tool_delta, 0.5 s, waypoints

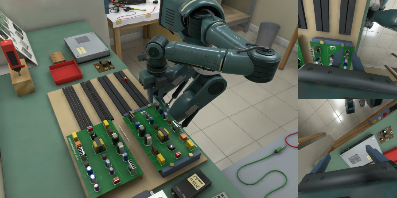R -218 448 1245, 0 100 0, 15 0 -99, 110. L 27 567 655, -1 100 0, 91 1 41, 29. Base. Camera 656, 0 66 75, 100 0 0

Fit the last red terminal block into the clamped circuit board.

R500500500 L603484497500500575500
